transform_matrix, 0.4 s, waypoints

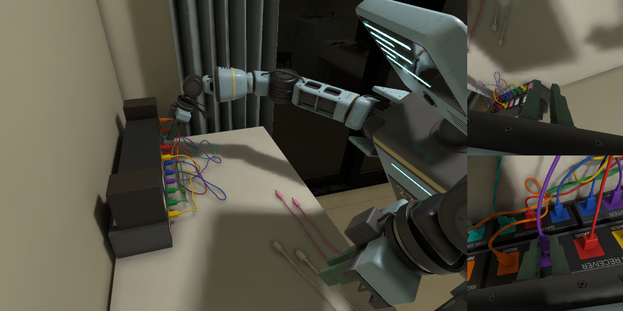R 685 -594 917, 49 1 -87, 0 100 1, 15. L 488 159 1092, 30 -41 -86, 80 60 -1, 14. Base. Camera 667 344 1433, -19 -81 -56, -97 24 -2
right matrix: -0.871 -0.004 0.491 0.685 0.002 1.000 0.010 -0.594 -0.491 0.010 -0.871 0.917; gripper: 0.015
left matrix: -0.517 0.803 0.296 0.488 0.692 0.596 -0.407 0.159 -0.504 -0.006 -0.864 1.092; gripper: 0.014
base: 0.000 0.000 0.000

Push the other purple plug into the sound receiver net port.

right matrix: -0.871 -0.003 0.492 0.699 0.001 1.000 0.009 -0.594 -0.492 0.008 -0.871 0.917; gripper: 0.007
left matrix: -0.518 0.803 0.295 0.488 0.692 0.596 -0.408 0.159 -0.503 -0.007 -0.864 1.092
